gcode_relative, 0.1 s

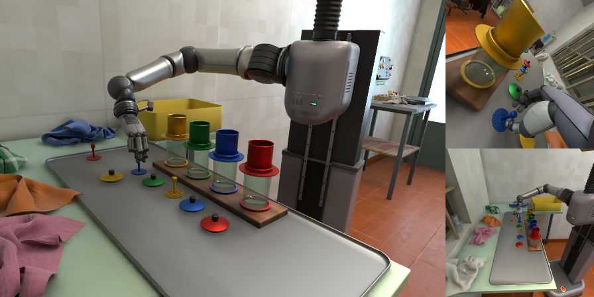R 418 -333 50, 2 6 -100, 36 93 6, 22, tips 13 22 105, 20 56 106, 5 57 105, -8 34 55. Base. Camera 910 288 327, -78 -55 -30, -59 81 6

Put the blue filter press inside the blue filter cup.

G91 G1 X0.0 Y0.0 Z0.0 A0.0 B0.0 C0.0 S10.5
M100 (index) -0.9 -2.0 -0.9
